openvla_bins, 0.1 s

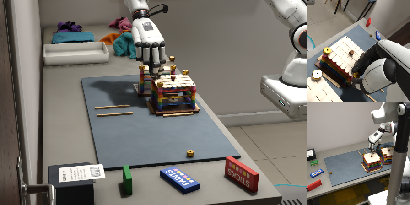R 1 -119 1915, 0 93 36, 34 34 -88, 16, tips 21 46 177, 34 81 179, 9 85 178, -14 57 94, -30 56 84. Base. Camera 711, 0 -93 -36

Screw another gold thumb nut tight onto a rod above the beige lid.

128 128 128 128 160 141 0 129 133 126 127 126 127 128 126 127 128 128 126 129 127 126 128 128 128
